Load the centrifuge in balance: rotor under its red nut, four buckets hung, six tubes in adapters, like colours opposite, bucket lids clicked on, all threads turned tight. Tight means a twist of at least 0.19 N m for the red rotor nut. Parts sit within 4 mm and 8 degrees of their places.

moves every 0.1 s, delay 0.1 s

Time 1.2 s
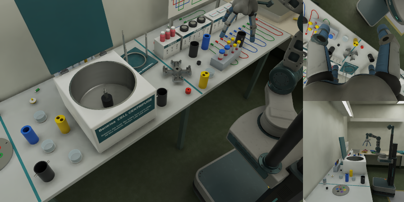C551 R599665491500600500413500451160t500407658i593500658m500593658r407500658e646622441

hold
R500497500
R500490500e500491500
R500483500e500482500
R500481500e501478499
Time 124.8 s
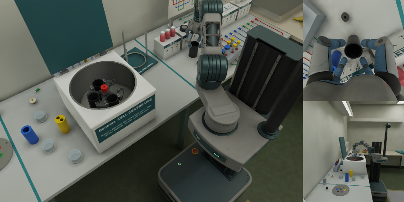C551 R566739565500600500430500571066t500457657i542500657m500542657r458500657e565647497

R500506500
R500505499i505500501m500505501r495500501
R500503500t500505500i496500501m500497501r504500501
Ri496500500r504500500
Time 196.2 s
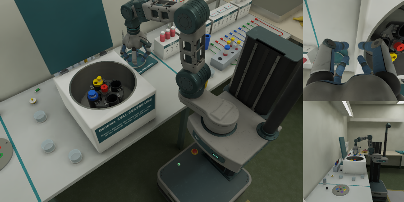C551 R480698479500600500400500502044t500469657i532500657m500532657r468500657e535614436

B445500499
B440500500
B436500500
B434500499
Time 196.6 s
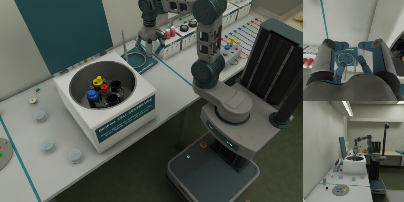C551 R499698494500600500400500502044t500469657i532500657m500532657r468500657e553614450

B434500499
B436500499
B440500500
B445500500
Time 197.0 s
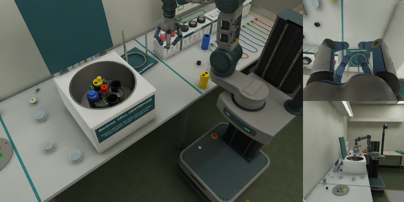C551 R525698514500600500400500502044t500469657i532500657m500532657r468500657e581614473

B451500500
B458500499
B468500499
B478500500
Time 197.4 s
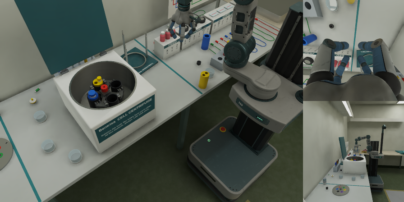C551 R540698526500600500400500502044t500469657i532500657m500532657r468500657e594614482

B488500500
hold
hold
hold
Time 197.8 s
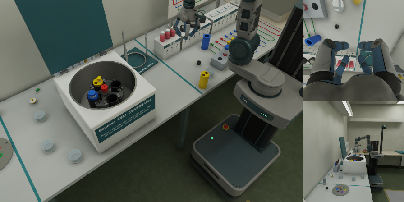C551 R545698530500600500400500503044t500469657i532500657m500532657r468500657e599614486

hold
hold
hold
R503492501
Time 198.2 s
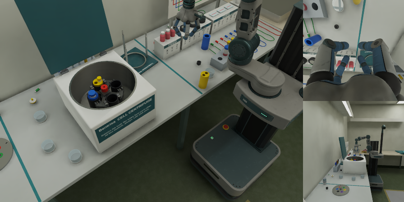C551 R544698530500600500400500503044t500469657i532500657m500532657r468500657e599614486

R508485502
R520490506
R532499510500499500500
R543505515
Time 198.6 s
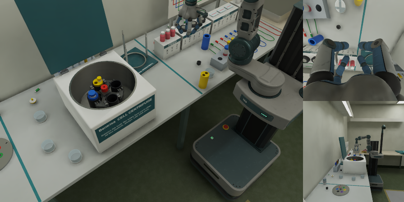C551 R548694531500600500400500502044t500469657i532500657m500532657r468500657e602614485

R550507517
R552508517500499500500
R552508517
R552508517500499499500
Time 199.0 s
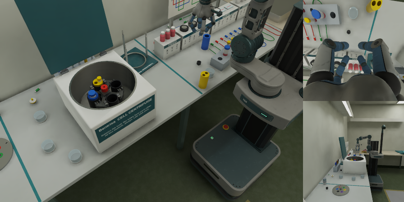C551 R568697538500600500400500501044t500469657i532500657m500532657r468500657e613613484

R552509517500499499500
R552511517500499499500
R551513517
R550517516500499500500
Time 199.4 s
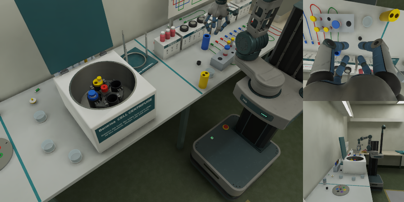C551 R590701545500600500400500499044t500469657i532500657m500532657r468500657e621613484

R549520516
R548522516500499499500e516499516
R547524515
R547526515
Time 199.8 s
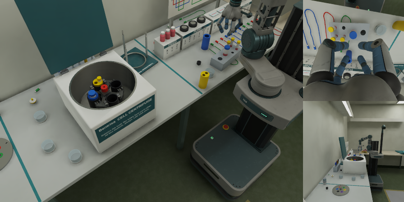C551 R611709552500600500400500498044t500469657i532500657m500532657r468500657e627613489

R545525515501499500500
R538523512
R530522509
R517521505
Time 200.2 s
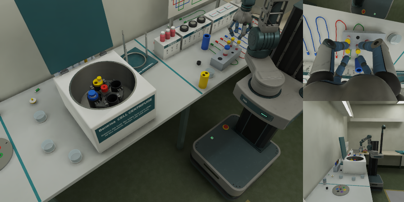C551 R630720558500600500400500496044t500469657i532500657m500532657r468500657e634614499

R506520502
R500512500
R499504500
hold
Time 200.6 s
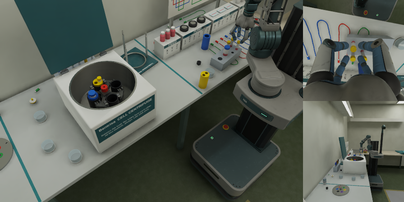C551 R635728560500600500400500496044t500469657i532500657m500532657r468500657e635615506

hold
hold
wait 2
R500501500t500505500i495500500m500495500r505500500
R499503501
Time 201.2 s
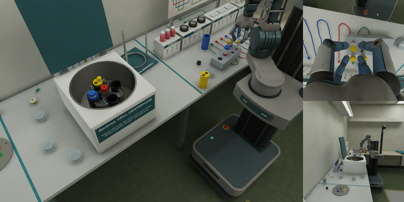C551 R635728560500600500400500496044t500469657i531500657m500532657r468500657e635615506

R499505501500499500500t500505500m500495500r505500500
R499506501t500502499i497500499m500497499r503500499
R500505500t500505498i492500497m500492497r508500497
R500505499t500502499i497500499m500497499r503500499
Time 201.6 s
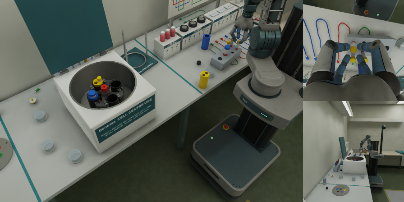C551 R634730560500600500400500495032t500475657i526500657m500526657r474500657e635615507

R500506499t500504499i493500498m500493498r507500498
R500506500t500506498i490500496m500490496r510500496
R500505500t500507498r510500496
R500505500t500495502i506500503m500507503r494500503
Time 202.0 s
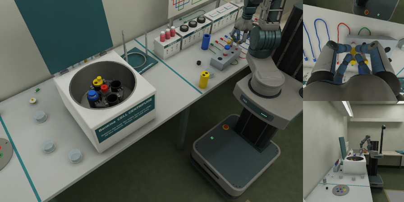C551 R634732560500600500400500495017t500480655i517500654m500517654r483500654e635616509

R500505500t500496502i505500503m500505503r495500503
R500500500t500499500i499500500m500500501r501500500
Rt500504499i494500498m500494498r506500498
Rt500505498i493500497m500493497r507500497
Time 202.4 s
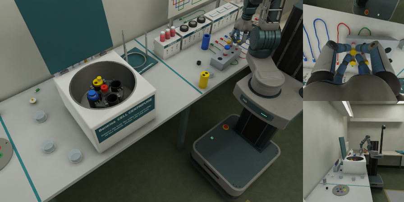C551 R634733560500600500400500495023t500478656i520500655m500520656r480500656e635616510

Rt500504498i494500497m500494497r506500497
Rt500504499i492500497m500493497r508500497
Rt500504498i491500496m500492496r509500496
Rt500504499i493500497m500493497r507500497
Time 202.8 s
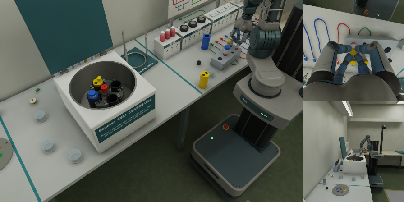C551 R634733560500600500400500495017t500481655i518500655m500517655r482500655e635616510

R500499500t500501499i497500499m500498499r503500499
Rt500499500i501500500m500501500r499500500
Rt500498500i502500500m500502500r498500500
Rm500501500
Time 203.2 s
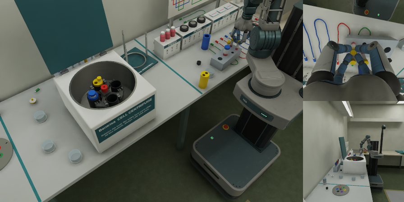C551 R634732560500600500400500495019t500480655i519500655m500519655r481500656e635616509

hold
Rt500499500i502500500m500502500r498500500
R500499500t500497501i503500501m500504501r496500501
R500492500t500497502i504500502m500505502r496500502
R500485500t500497502i504500502m500504502r496500502
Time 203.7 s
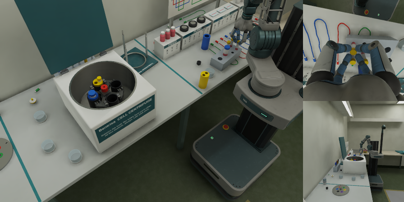C551 R634732560500600500400500495023t500478656i521500655m500521655r479500655e635616509

R500482500t500498501
R500485500m500502501
R500491500
hold
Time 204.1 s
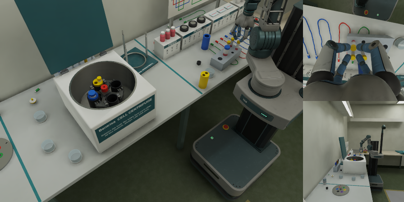C551 R634726560500600500400500495030t500475657i525500657m500524657r475500657e635614504

hold
R500500500
hold
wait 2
R500506500t500494500i507500500m500507500r493500500
